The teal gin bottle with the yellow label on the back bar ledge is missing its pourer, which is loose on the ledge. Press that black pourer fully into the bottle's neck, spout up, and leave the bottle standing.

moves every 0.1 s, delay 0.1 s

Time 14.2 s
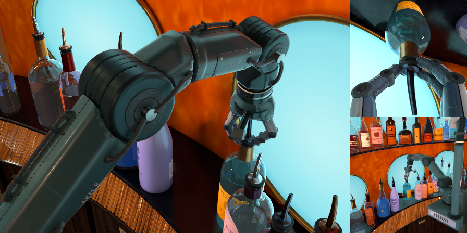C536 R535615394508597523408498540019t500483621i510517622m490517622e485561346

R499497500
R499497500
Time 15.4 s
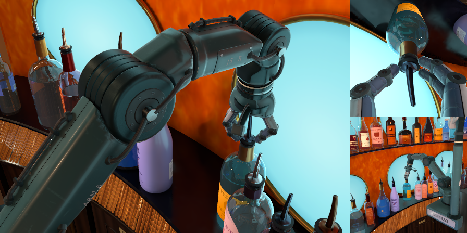C536 R533610391507597523408498540028t500479622i510521623m490521623e483558343

R474475479t500477501i500523500m500523500
R468476479t500482500
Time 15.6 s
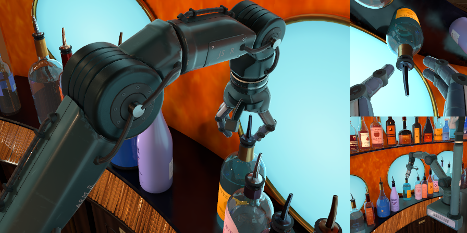C536 R528605387508597523408498540053t500466622i510533624m490533624e478554338

R467480481t500489500
R469485484
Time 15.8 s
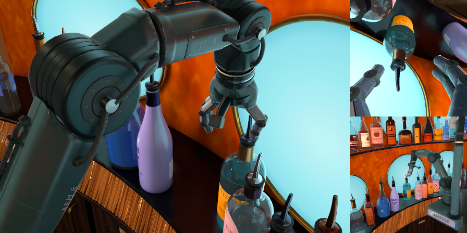C536 R521601383508597523408498540071t500457622i510542624m490542623e472549333

R476489488
R482492492
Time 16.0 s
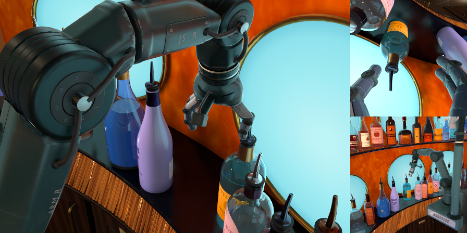C536 R516598380508597523408498540074t500455622i510544623m490544623e468547329

R490495495
R496498498
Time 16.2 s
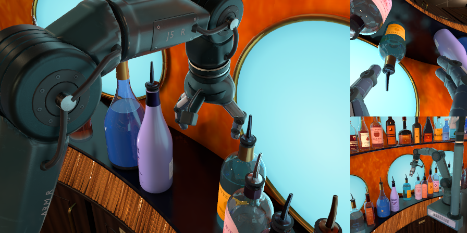C536 R513597379508597523408498540074t500455622i510544623m490544623e466546328

hold
hold
